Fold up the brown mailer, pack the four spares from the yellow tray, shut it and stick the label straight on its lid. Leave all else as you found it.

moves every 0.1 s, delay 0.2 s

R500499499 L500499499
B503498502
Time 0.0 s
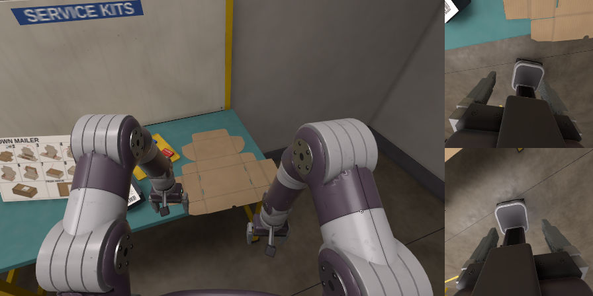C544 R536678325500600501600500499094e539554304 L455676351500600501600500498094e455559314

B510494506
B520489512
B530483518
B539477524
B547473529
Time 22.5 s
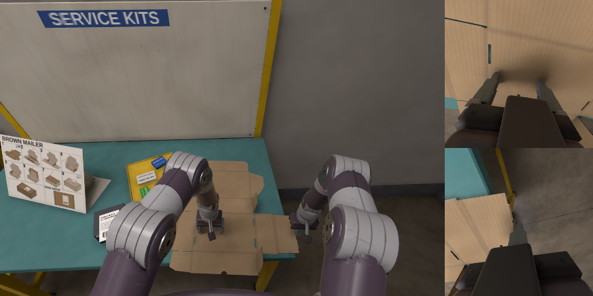C544 R578720351500600500600500497000e570598329 L488720353500600500600500496080e479598330

R495486500
R493485501
R491484501
R489485501
R488486501
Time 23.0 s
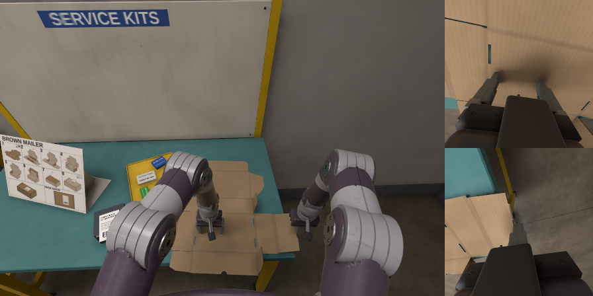C544 R577713351500600500600500497000e569592327 L488720353500600500600500496080e479598330

R485487501
R482489501
R478492501
R474492501
R469486501
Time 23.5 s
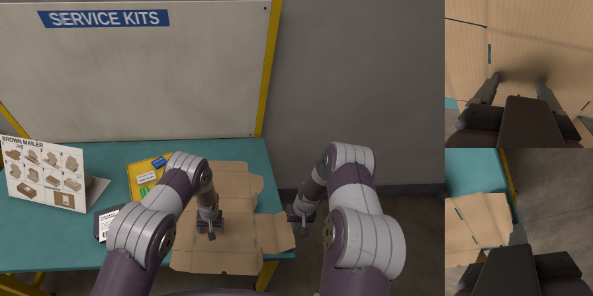C544 R572706351501600500600499497000e564585326 L488720353500600500600500496080e479598330

R466475502
R464472502
R464476502
R464483502
R465489502499500501500
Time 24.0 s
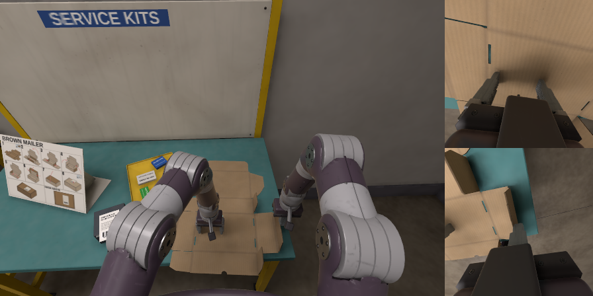C544 R557696352501600501600499497000e553576324 L488720353500600500600500496080e480598330

R472499501
R482508501
R494516501
R502521500
R506527500
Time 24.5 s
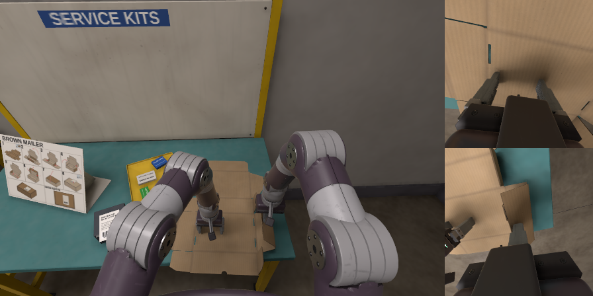C544 R542694352500600500600500497000e543575323 L488720353500600500600500496080e480598330

R507532499500500500500
R506534499
R503533499
R500527499
R500516499500498500510
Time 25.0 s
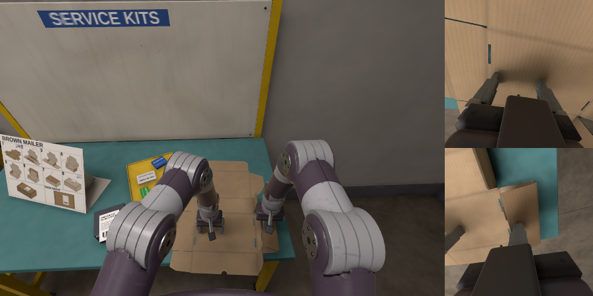C544 R544707352500600500600500496000e545586328 L488720353500600500600500496080e480598330

R507490500502491501500
R516465500503483502508
R528459500503478503500
R537465499503477504511 L499505499
R540468499503477504500 L498488500
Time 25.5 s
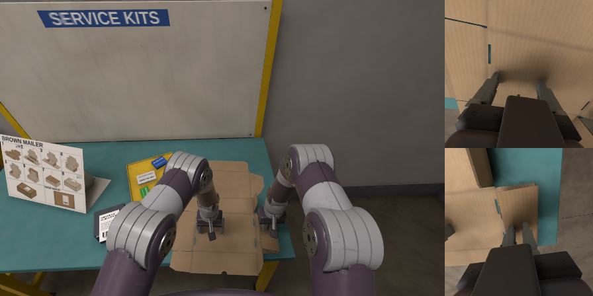C544 R547708352498600502600502509018e548586327 L488720353500600500600500496080e480598330

R532468500504476503511 L494470503
R503472500504474503500 L482470513
R472479498504474503509 L468484521500500500465
R452488500504475503500 L459496528
R446496501503476503509 L457501530500500500460
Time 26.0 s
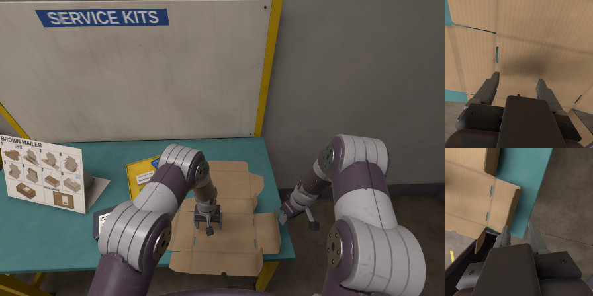C544 R559690351489599506584506554049e557571316 L483711356500600500600500496080e472590330

R445500502503477503500 L458502531500500500460
R445501501503478504509 L459502530500500501460
R444500501503478504500 L459502529
R445501501504478504510 L460504528501500501460
R447509501504476504500 L466515525501500500460
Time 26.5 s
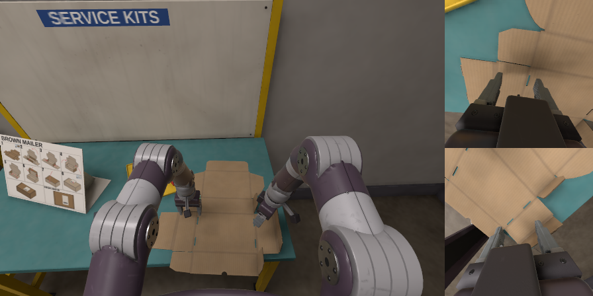C544 R535689352483598506557505582067e546572315 L464712370501600499600499496053e461595334

R451519500504475505510 L475525520
R461533501503476505500 L487523510
R471543500503478504500 L497515503
R479549499503485503500
R484549499502493502500
